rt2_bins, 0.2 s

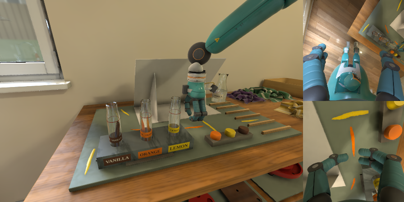R 355 -482 60, -1 0 -100, -80 60 1, 21, tips 0 -20 130, 12 19 131, -12 18 131. L 439 -21 429, 1 0 -100, 0 -100 0, 126, tips 0 75 145, 12 -74 147, -12 -74 147. Base. Head -46 21. Camera 173 -67 294, 65 -67 -36, -72 -70 0

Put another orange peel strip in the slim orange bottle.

0 128 127 121 128 128 128 211 128 128 128 128 128 128 128 128 128 128 128 128 128 128 128 0 128 128 128 128 128 128 128 128 128 128 128 128 128 128
